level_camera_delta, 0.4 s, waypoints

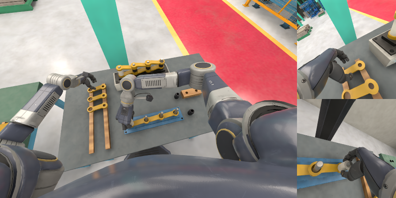R -100 593 168, 0 100 -1, -28 -1 -96, 28, tips 15 24 124, 24 66 126, 6 67 125, -10 43 56, -22 42 51. L -358 591 419, 24 97 5, 24 0 -97, 43, tips 15 -18 124, 23 -75 125, 6 -76 125, -10 -40 66, -21 -39 60. Base. Head -9 62. Camera 661, 0 88 47, 100 0 0

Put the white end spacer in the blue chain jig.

R500495500501500500522t500491500i499513499m500511500r500497504l500499503 L500500500500500500501t499500500i500500500m500500500r500500500l500500500 B500500500
